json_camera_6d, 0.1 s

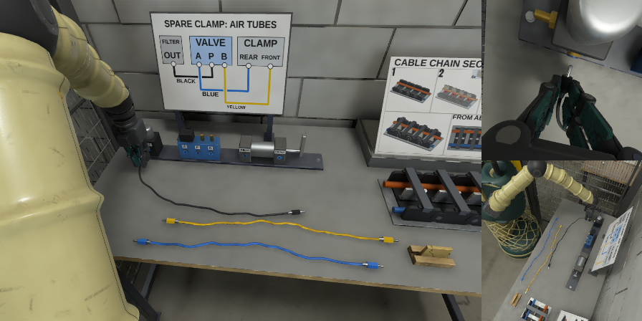R -330 -6 857, 3 71 71, 99 6 -10, 14. Camera 651, -3 -71 -70
{"arm": {"position": [-0.330, -0.006, 0.857], "rotation": [0.113, -0.704, 0.701, 0.993, 0.061, -0.099], "gripper": 0.014}}

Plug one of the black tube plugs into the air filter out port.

{"arm": {"position": [-0.332, -0.010, 0.860], "rotation": [0.113, -0.707, 0.698, 0.993, 0.066, -0.095], "gripper": 0.000}}
